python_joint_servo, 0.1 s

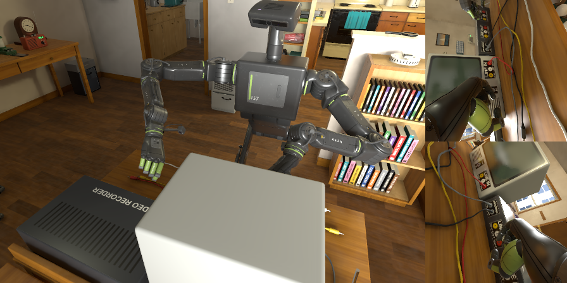R joints 100 58 -111 98 60 -27 10, 613 -270 871, 46 -16 -87, 68 69 23, 10, tips 17 29 106, 17 65 108, 7 43 74, -10 40 66, -21 39 60. L joints 57 41 -56 116 31 -72 -8, 558 152 876, 58 37 -73, -55 83 -2, 10, tips 17 -29 106, 18 -65 108, 6 -43 74, -10 -40 66, -21 -39 60. Torso joints 305. Base. Camera 1121 151 1453, -77 -30 -57, -36 93 0
right.servo_j([1.752, 1.020, -1.938, 1.703, 1.046, -0.464, 0.170])
right.gripper.move(0.010)
right.move_thumb(0.017, 0.029, 0.106)
right.move_index(0.017, 0.065, 0.108)
right.move_middle(0.007, 0.043, 0.074)
right.move_ring(-0.010, 0.040, 0.066)
right.move_little(-0.021, 0.039, 0.060)
left.servo_j([0.996, 0.719, -0.977, 2.016, 0.538, -1.249, -0.131])
left.gripper.move(0.010)
left.move_thumb(0.017, -0.029, 0.106)
left.move_index(0.018, -0.065, 0.108)
left.move_middle(0.006, -0.043, 0.074)
left.move_ring(-0.010, -0.040, 0.066)
left.move_little(-0.021, -0.039, 0.060)
torso.move(0.305)
base.move(0.000, 0.000, 0.000)

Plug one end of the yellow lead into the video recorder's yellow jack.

right.servo_j([1.724, 1.049, -1.888, 1.790, 0.802, -0.660, 0.383])
right.move_middle(0.007, 0.043, 0.075)
right.move_little(-0.021, 0.039, 0.059)
left.servo_j([0.960, 0.791, -0.946, 2.093, 0.512, -1.322, -0.047])
left.move_thumb(0.017, -0.028, 0.106)
